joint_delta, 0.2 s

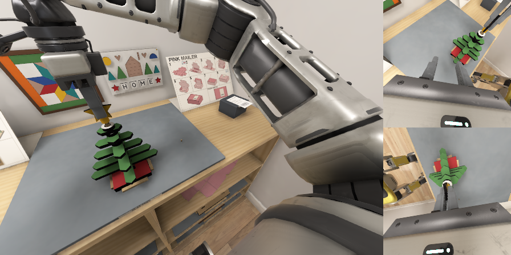R joints 114 10 -88 78 -68 101 -19, 431 6 249, 0 0 -100, 100 0 0, 5. L joints 92 69 -68 111 -68 68 -16, 451 196 249, 36 -61 -70, -87 -50 0, 44. Torso joints 370. Base. Head -31 39. Camera 113 -44 404, 66 -40 -63, -52 -86 0

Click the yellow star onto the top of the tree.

R496502498506497495502495 B500500500
